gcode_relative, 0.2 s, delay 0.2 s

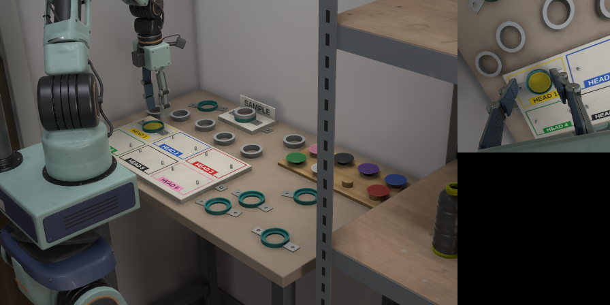R 432 329 71, 1 0 -100, -6 -100 0, 64. Base. Camera -537 -1224 876, 54 70 -47, 77 -63 -5

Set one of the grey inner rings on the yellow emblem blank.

G91 G1 X28.0 Y6.3 Z-12.4 A-0.2 B0.3 C-5.2 S68.3
